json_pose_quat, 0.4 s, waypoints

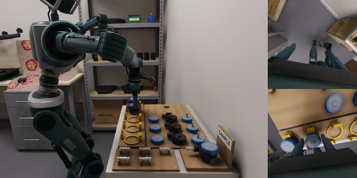R 355 -284 53, 0 1 -100, -42 -91 0, 58. L 331 217 301, 0 0 -100, 0 -100 0, 110. Base. Camera 11 -1088 387, 37 89 -28, 92 -39 -2
{"right": {"position": [0.355, -0.284, 0.053], "rotation": [0.003, -0.977, 0.214, 0.002], "gripper": 0.058}, "left": {"position": [0.331, 0.217, 0.301], "rotation": [0.000, 1.000, 0.000, 0.000], "gripper": 0.110}, "base": [0.000, 0.000, 0.000]}

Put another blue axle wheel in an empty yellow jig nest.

{"right": {"position": [0.385, -0.312, 0.070], "gripper": 0.064}}
